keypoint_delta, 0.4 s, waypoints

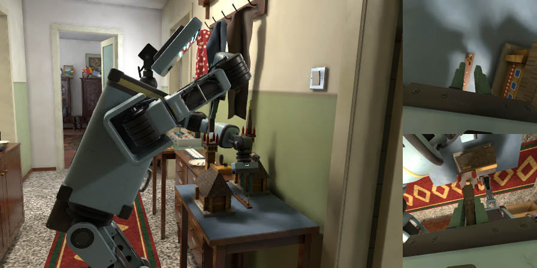R 49 123 1285, -16 99 -5, 29 0 -96, 19. L 215 444 1267, 10 94 -32, -96 0 -29, 20. Base. Camera 517, 0 16 99, 100 -3 0

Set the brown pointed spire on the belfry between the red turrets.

R501522500505500482494500519 L500500500
